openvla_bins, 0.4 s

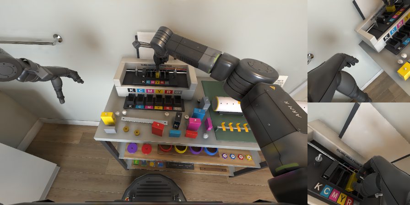R 22 -188 669, 0 62 79, 7 -79 62, 4, tips 15 32 124, 16 60 125, 6 44 74, -10 41 66, -21 39 60. L -340 -51 511, 0 62 78, -25 76 -60, 96, tips 15 12 123, 21 -106 124, 4 -106 125, -13 -107 122, -28 -104 102. Base. Head 0 50. Camera 562, 0 -62 -78

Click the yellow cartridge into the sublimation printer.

128 134 133 128 128 128 11 128 128 128 128 129 128 128 128 128 128 128 128 128 128 128 128 129 127 129 128 128 255 128 128 128 128 128 128 128 128 128 128 128 128 128 128 128 128 128 128 128 128
